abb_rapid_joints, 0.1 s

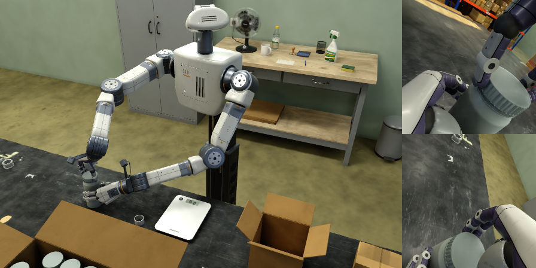R joints 84 6 -101 46 -110 107 -40, 654 -155 1106, 0 0 -100, -17 -99 0, 54, tips 9 13 124, 25 80 125, 7 83 125, -10 43 55, -22 42 51. L joints 35 -1 -42 55 71 -19 23, 652 -151 1029, 2 -92 -39, -100 -2 0, 58, tips 12 -12 124, 24 -84 126, 7 -85 126, -10 -43 56, -22 -42 50. Torso joints 911. Base. Camera 1301 930 2036, -67 -52 -53, -60 80 -1
T_ROB_R: MoveAbsJ [83.6,5.6,-100.8,46.2,-110.1,106.5,-40.1], vmax, fine, tool0;
T_ROB_R: g_MoveTo 53.8;
T_ROB_R: Set_thumb [8.8,12.6,123.7];
T_ROB_R: Set_index [25.2,80.3,125.3];
T_ROB_R: Set_middle [7.2,82.5,125.4];
T_ROB_R: Set_ring [-10.1,43.4,55.5];
T_ROB_R: Set_little [-21.9,41.9,50.8];
T_ROB_L: MoveAbsJ [35.2,-1.4,-41.7,55.2,71.0,-19.2,23.5], vmax, fine, tool0;
T_ROB_L: g_MoveTo 57.8;
T_ROB_L: Set_thumb [12.4,-11.8,124.0];
T_ROB_L: Set_index [24.5,-83.8,125.6];
T_ROB_L: Set_middle [6.6,-85.3,125.5];
T_ROB_L: Set_ring [-9.9,-42.6,55.9];
T_ROB_L: Set_little [-21.8,-41.9,50.5];
Set_torso [910.9];
Set_base [0.0,0.0,0.0];

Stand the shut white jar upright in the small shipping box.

T_ROB_R: MoveAbsJ [83.5,5.4,-100.7,45.6,-109.9,106.8,-39.7], vmax, fine, tool0;
T_ROB_R: g_MoveTo 39.1;
T_ROB_R: Set_thumb [25.7,48.6,114.7];
T_ROB_R: Set_index [21.8,62.7,122.5];
T_ROB_R: Set_middle [5.7,63.8,120.8];
T_ROB_R: Set_ring [-10.4,42.8,55.6];
T_ROB_R: Set_little [-21.4,41.9,50.8];
T_ROB_L: MoveAbsJ [34.9,-1.6,-41.5,55.2,69.2,-18.4,25.2], vmax, fine, tool0;
T_ROB_L: g_MoveTo 42.9;
T_ROB_L: Set_thumb [19.4,-47.7,116.0];
T_ROB_L: Set_index [22.8,-66.1,123.5];
T_ROB_L: Set_middle [6.3,-66.5,121.4];
T_ROB_L: Set_ring [-10.4,-42.1,56.6];
T_ROB_L: Set_little [-21.4,-41.9,50.3];
